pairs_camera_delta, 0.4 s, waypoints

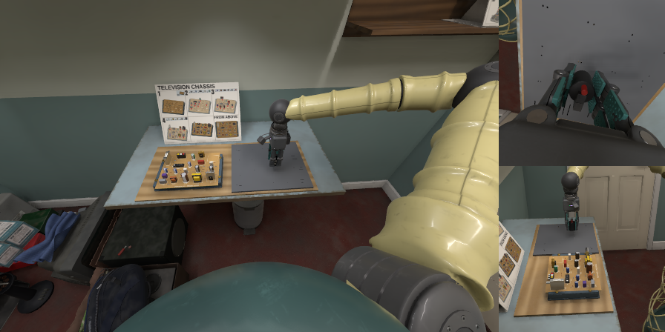R 112 -30 801, 0 70 72, -7 -71 70, 32. Camera 628, 0 -70 -72

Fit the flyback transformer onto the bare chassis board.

position x=-149 y=-33 z=+1 rotation rx=+0.0 ry=-0.1 rz=+0.1 grip=-9
